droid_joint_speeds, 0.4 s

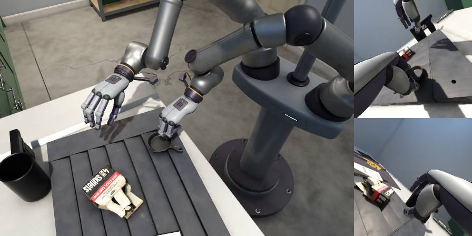R joints 9 40 104 -32 -39 -1, 706 -277 154, 60 19 -78, 74 22 63, 50, tips 17 18 137, 25 84 138, 6 84 138, -15 86 134. L joints -45 65 79 88 -45 -70, 545 -175 47, 28 0 -96, -96 2 -28, 2, tips 17 -38 137, 23 -57 138, 6 -56 138, -11 -30 88. Camera 885 215 745, -45 -46 -77, -72 70 1

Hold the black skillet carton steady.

[0.00, 0.00, 0.00, 0.00, 0.00, 0.00, 0.53, 0.000, 0.000, 0.000, 0.000, 0.000, 0.000, 0.000, 0.000, 0.000, 0.000, 0.000, 0.000, 0.00, 0.00, 0.00, 0.00, 0.00, 0.00, 1.00, 0.008, -0.068, -0.031, -0.003, 0.034, -0.018, 0.000, 0.033, -0.020, 0.000, 0.004, -0.020]
